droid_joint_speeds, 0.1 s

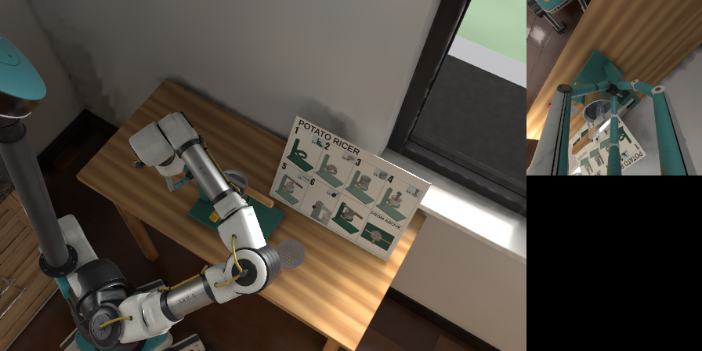R joints 132 24 -78 107 -72 95 -124, 437 50 236, 28 13 -95, 81 50 31, 19, tips 0 -16 199, 12 7 199, -16 9 199. Torso joints 205. Base. Camera 203 -647 1500, 28 40 -88, 81 -59 -1

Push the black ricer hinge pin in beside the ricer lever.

[0.12, 0.09, 0.04, 0.30, -0.24, -0.15, 0.43, 0.84, 0.000, 0.000, 0.000, -0.012, 0.000, -0.003, 0.011, -0.007, -0.012, 0.000, 0.000, 0.000, 0.00]
